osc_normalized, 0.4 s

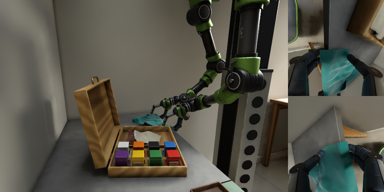R 347 -250 8, 61 -22 -76, -79 -8 -61, 56, tips 0 -37 145, 12 36 146, -12 36 147. L 303 -32 8, 59 -1 -81, 80 17 58, 56, tips 0 37 145, 12 -36 147, -12 -36 146. Base. Camera 530 827 399, -8 -97 -22, -100 9 0

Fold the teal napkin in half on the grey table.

[-0.025, -0.004, 0.021, 0.000, 0.000, 0.000, 0.26, 0.000, 0.016, 0.000, 0.000, -0.015, 0.000, 0.000, -0.016, 0.000, -0.021, -0.007, 0.019, 0.007, 0.012, 0.014, 0.26, 0.000, -0.019, 0.000, 0.000, 0.010, 0.000, 0.000, 0.008, 0.000, 0.000, 0.000, 0.000]
